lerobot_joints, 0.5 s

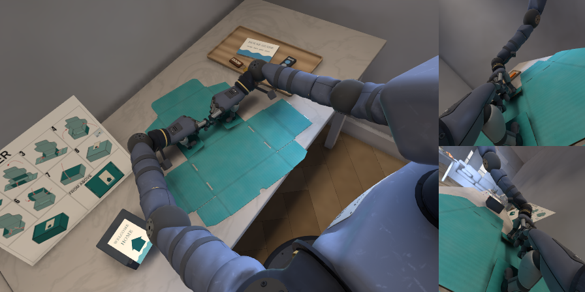R joints 52 10 -40 36 105 -73 -94, 620 -22 30, 0 50 -87, 0 87 50, 30, tips 16 15 107, 16 78 108, 6 43 75, -10 40 66, -22 39 60. L joints 53 13 -43 35 110 -75 -96, 620 55 29, 0 -50 -87, 0 87 -50, 31, tips 15 -15 107, 16 -77 107, 6 -44 74, -10 -40 66, -21 -39 59. Torso joints 686. Base. Camera 88 238 811, 50 -22 -84, -58 -81 -13
{"right_j1.pos": 52.2, "right_j2.pos": 9.9, "right_j3.pos": -40.2, "right_j4.pos": 35.7, "right_j5.pos": 105.4, "right_j6.pos": -73.5, "right_j7.pos": -94.2, "right_grip.pos": 32, "right_thumb_x.pos": 15.7, "right_thumb_y.pos": 15.1, "right_thumb_z.pos": 107.1, "right_index_x.pos": 15.9, "right_index_y.pos": 77.7, "right_index_z.pos": 107.8, "right_middle_x.pos": 6.0, "right_middle_y.pos": 43.4, "right_middle_z.pos": 74.6, "right_ring_x.pos": -9.8, "right_ring_y.pos": 40.1, "right_ring_z.pos": 66.2, "right_little_x.pos": -21.7, "right_little_y.pos": 39.3, "right_little_z.pos": 59.9, "left_j1.pos": 53.0, "left_j2.pos": 13.4, "left_j3.pos": -43.0, "left_j4.pos": 35.2, "left_j5.pos": 109.8, "left_j6.pos": -75.5, "left_j7.pos": -96.0, "left_grip.pos": 32, "left_thumb_x.pos": 15.5, "left_thumb_y.pos": -14.8, "left_thumb_z.pos": 107.2, "left_index_x.pos": 16.0, "left_index_y.pos": -77.4, "left_index_z.pos": 107.2, "left_middle_x.pos": 6.1, "left_middle_y.pos": -43.7, "left_middle_z.pos": 74.0, "left_ring_x.pos": -9.8, "left_ring_y.pos": -40.1, "left_ring_z.pos": 65.9, "left_little_x.pos": -21.3, "left_little_y.pos": -39.3, "left_little_z.pos": 59.3, "t1.pos": 685.8, "forward.pos": 0.0, "left.pos": 0.0, "turn_left.pos": 0.0}

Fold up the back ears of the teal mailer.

{"right_j1.pos": 52.7, "right_j2.pos": 20.2, "right_j3.pos": -45.8, "right_j4.pos": 57.2, "right_j5.pos": 101.1, "right_j6.pos": -72.3, "right_j7.pos": -76.3, "right_grip.pos": 32, "right_thumb_x.pos": 15.4, "right_thumb_y.pos": 14.9, "right_thumb_z.pos": 106.6, "right_index_x.pos": 15.7, "right_index_y.pos": 77.8, "right_index_z.pos": 107.8, "right_middle_x.pos": 6.0, "right_middle_y.pos": 43.4, "right_middle_z.pos": 74.7, "right_ring_x.pos": -9.8, "right_ring_y.pos": 40.0, "right_ring_z.pos": 66.7, "right_little_x.pos": -21.5, "right_little_y.pos": 39.3, "right_little_z.pos": 60.0, "left_j1.pos": 54.2, "left_j2.pos": 24.4, "left_j3.pos": -49.3, "left_j4.pos": 56.3, "left_j5.pos": 107.1, "left_j6.pos": -72.9, "left_j7.pos": -79.4, "left_grip.pos": 31, "left_thumb_x.pos": 16.7, "left_thumb_y.pos": -14.8, "left_thumb_z.pos": 106.2, "left_index_x.pos": 15.8, "left_index_y.pos": -77.5, "left_index_z.pos": 107.2, "left_middle_x.pos": 6.1, "left_middle_y.pos": -43.8, "left_middle_z.pos": 74.1, "left_ring_x.pos": -9.8, "left_ring_y.pos": -40.2, "left_ring_z.pos": 65.9, "left_little_x.pos": -21.1, "left_little_y.pos": -39.3, "left_little_z.pos": 59.4, "t1.pos": 684.5, "forward.pos": 0.0, "left.pos": 0.0, "turn_left.pos": 0.0}
